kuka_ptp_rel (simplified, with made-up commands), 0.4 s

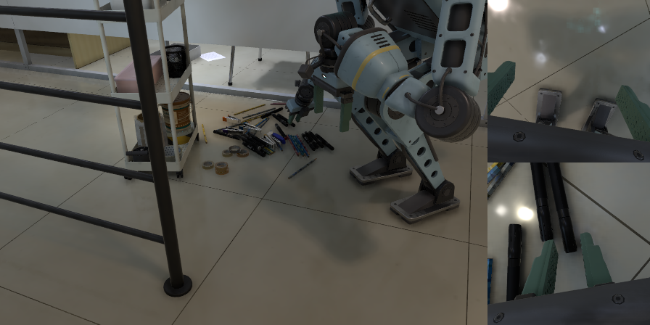R joints 21 1 49 59 -2 -19 44, 98 -576 33, 4 -51 -86, -100 -9 1, 26. L joints 66 27 -64 135 31 -115 78, 336 99 363, 0 0 -100, 0 -100 0, 110. Torso joints 23. Camera 866 964 812, -29 -82 -49, -93 35 -4

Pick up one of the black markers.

R: PTP_REL {A1 2.16, A2 1.45, A3 0.54, A4 -5.50, A5 -0.93, A6 3.00, A7 0.02}
